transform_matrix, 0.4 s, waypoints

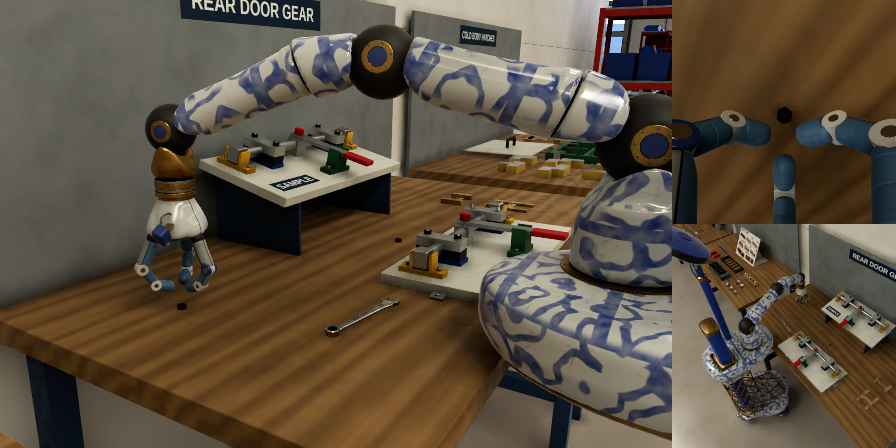R 666 201 32, 1 0 -100, 100 7 1, 23, tips 0 -20 133, 17 9 132, -17 10 132. Base. Camera -4 796 376, 52 -81 -26, -84 -54 0
matrix: -0.066 0.998 0.007 0.666 0.998 0.066 0.002 0.201 0.002 0.007 -1.000 0.032; gripper: 0.023; thumb: 0.000 -0.020 0.133; index: 0.017 0.009 0.132; middle: -0.017 0.010 0.132
base: 0.000 0.000 0.000

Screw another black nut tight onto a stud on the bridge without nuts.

matrix: -0.388 0.922 0.012 0.665 0.922 0.388 0.009 0.205 0.004 0.014 -1.000 0.004; gripper: 0.024
